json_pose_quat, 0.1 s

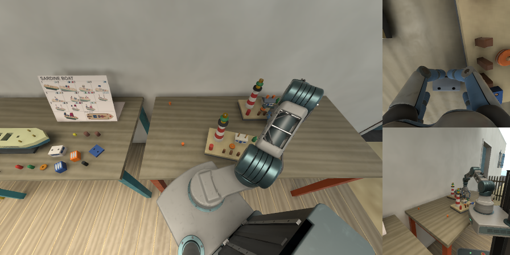R 138 -624 47, -3 -3 -100, -10 -99 3, 71, tips 0 -16 157, 16 0 158, 0 75 157, -74 0 157. Base. Head -35 54. Camera -1 121 755, 48 -34 -81, -58 -82 0
{"arm": {"position": [0.138, -0.624, 0.047], "rotation": [0.015, 0.998, -0.052, -0.015], "gripper": 0.071, "thumb": [0.000, -0.016, 0.157], "index": [0.016, 0.000, 0.158], "middle": [0.000, 0.075, 0.157], "ring": [-0.074, 0.000, 0.157]}, "base": [0.000, 0.000, 0.000], "head": [-0.616, 0.948]}

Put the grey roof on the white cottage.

{"arm": {"position": [0.139, -0.624, 0.030], "thumb": [0.000, -0.016, 0.158], "index": [0.016, 0.000, 0.157], "middle": [0.000, 0.074, 0.157], "ring": [-0.074, 0.000, 0.158]}}
